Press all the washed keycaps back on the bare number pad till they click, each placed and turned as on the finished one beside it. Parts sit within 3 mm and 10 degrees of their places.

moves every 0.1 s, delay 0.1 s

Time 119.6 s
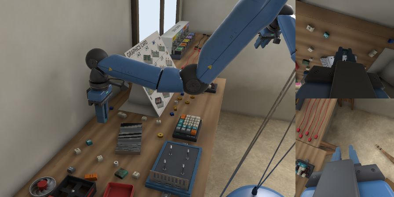C528 R649594583490583556598500519028e668589484 L465623446499600500539500592017e542579429

L560498504500535500500
L560501511500535502500
L559501518501534504500
L557501524500534503500
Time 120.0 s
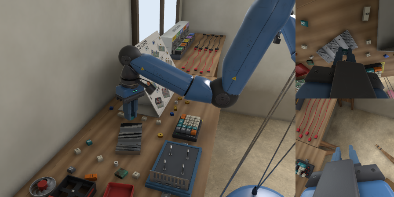C528 R649594583490582556598500519028e668589484 L488623450497600501576502565017e560586427

L554501529500535501500
L551501534500535499500
L548501539499534499500
L545501543499534500500
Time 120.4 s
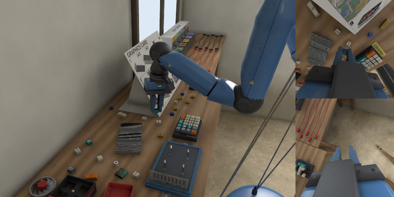C528 R649594583490582556598500519028e668589484 L511623464495600502598504518017e578589423

L543500545500535500500
L541500547500535499500
L539501549500534499500
L537501551500534500500
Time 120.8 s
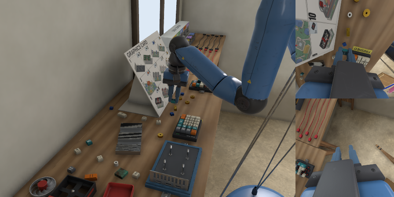C528 R649594583490582556598500519028e668589484 L532623487497600503592504461017e580589425

L535500552501535500500
L533500553500535500500
L532501554500534500500
L531500554498534499500
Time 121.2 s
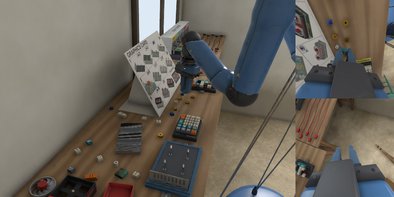C528 R649594583490582556598500519028e668589484 L546623510498600504559504420017e577587437

L530500554496534498500
L529500555497534499500
L528500554499534500500
L526501549500535500500
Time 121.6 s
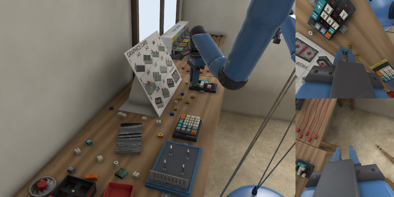C528 R649594583490583556598500519028e668589484 L559623534500600499511499401017e575581457

L522504541501534499500
L515507529501527499500
L509509518501519500500
L504509509501510500500
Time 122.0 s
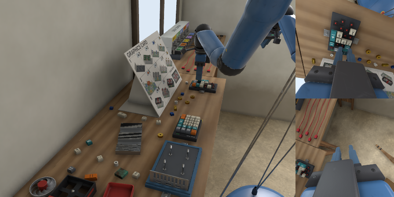C528 R649594583490583556598500519028e668589484 L565625546500600499473499404017e576576467

L501506503
L500503500
L500501499500500500500
hold
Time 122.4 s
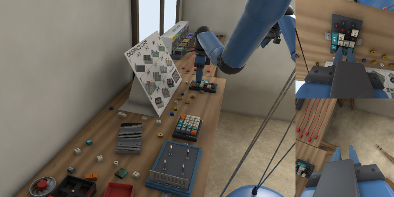C528 R649594583490582556598500519028e668589484 L566628548500600500468500405017e577575469

L500500500
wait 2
L501504499
L501507498
L501507498
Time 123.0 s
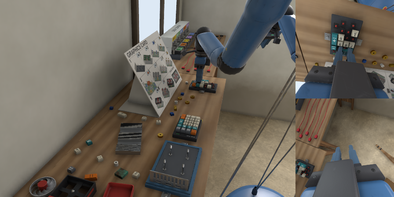C528 R649594583490583556598500519028e668589484 L566629548500600500468500405017e577575469

L500505500500500500510
L500502500500500500504
L500500500
hold
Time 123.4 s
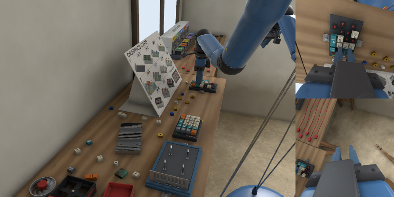C528 R649594583490583556598500519028e668589484 L566631547500600500468500405024e577575468

L500499500
L500497499
L499495497
L497497493499500500500
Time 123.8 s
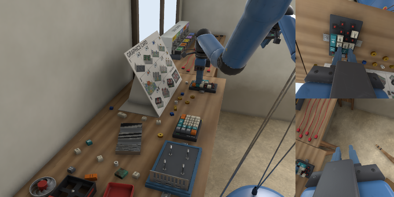C528 R649594583490583556598500519028e668589484 L566630547500600500468500405021e577575468

L495500490497500501500
L497506493
L499512497
L500514499
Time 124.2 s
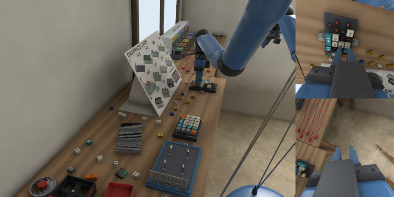C528 R649594583489582556598500519028e668589484 L565631544499600498468498405021e577576467

L500519498
L499519498
hold
hold
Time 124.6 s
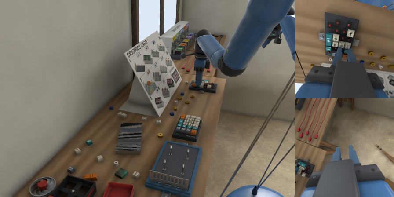C528 R650594582489582556598500519028e668589484 L565631544499600500468499405020e577576467

hold
L499501497499500500500
L496485494500500499507
L489477487501498500500
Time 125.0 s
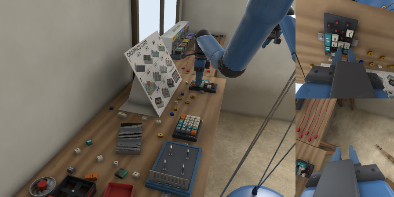C528 R649594583490583555598500519028e668589484 L564629543500600500468500405021e576577465

L482480474500496500500
L475489462500494500500
L470495455500493500500
L467499452499492500500
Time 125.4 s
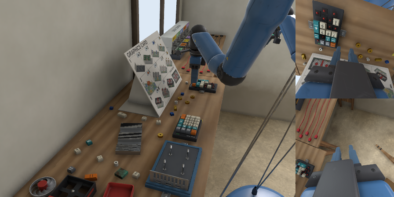C528 R650594583489582556598500519028e668589484 L554623528500600501476501403027e574582453

L466501451500491501500
L465501450502491502500
L466500450504491502500
L466500449503492502500
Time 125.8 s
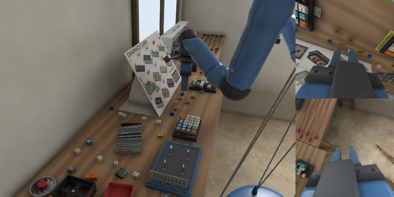C528 R649594583489583555598500519028e668589484 L539623506499600504490504401027e575587436

L466500448500492501500
L466500448499491501500
L465500449499491501500
L464500450499492501500
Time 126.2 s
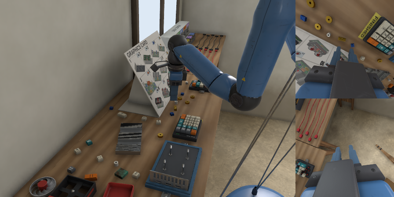C528 R649594583489582556598500519028e668589484 L526623486497600504501504400027e577589427

L464500450499492501500
L464501449499491501500
L464501449498491501500
L463500450498491501500
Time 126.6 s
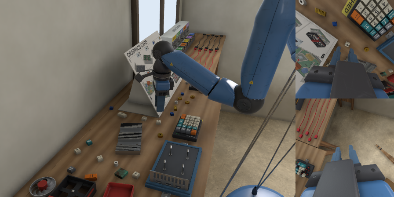C528 R649594583489582556598500519028e668589484 L508623460496600503516504401027e578589423

L461500451499491501500
L460500452499491501500
L460500452499492500500
L459500452498492498500
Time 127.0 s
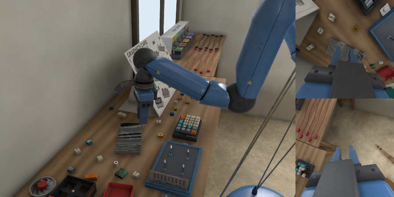C528 R649594583489583556598500519028e668589484 L494623441496600502527503404027e572588423

L458500453498491496500
L457500456499491497500
L455500458499491499500
L457505463499491500500
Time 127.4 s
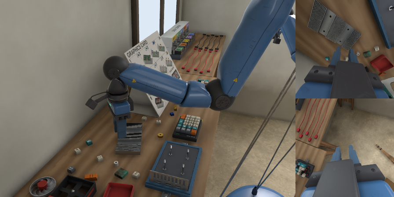C528 R649594583489582556598500519028e668589484 L473623419501600500542500409027e551583420

L463512471499492501500
L475518482500494501500
L486520491500495501500
L494516497
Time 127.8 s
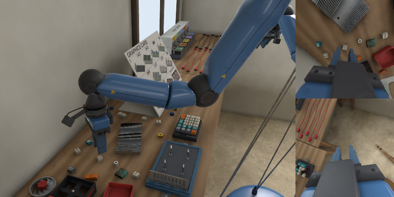C528 R649594583490582556598500519028e668589484 L462631410501600501551500414027e541579416

L498511500
L500506500
L500502500
hold
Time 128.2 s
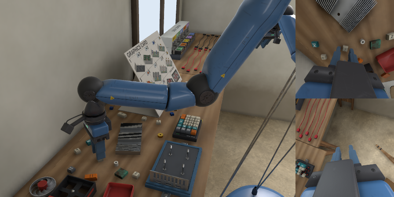C528 R649594583490582556598500519028e668589484 L462634410500600500551500414027e541579416

hold
L501505500500501500500
L502510499
L502510499500501500500
L501506500
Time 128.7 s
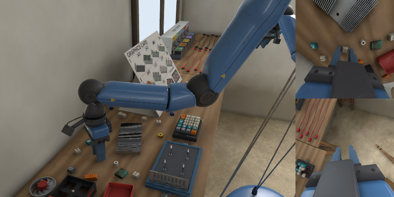C528 R649594583490583556598500519028e668589484 L462637409500600500550500414027e542579416

L501503500
hold
L500500500
L500500500500500500485
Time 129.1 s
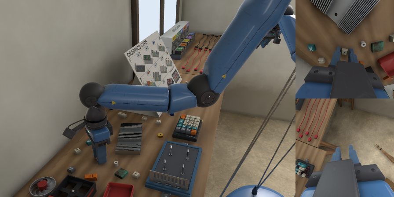C528 R649594583490582556598500519028e668589484 L462638409500600500550500413027e542579416

hold
hold
hold
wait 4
L500491500
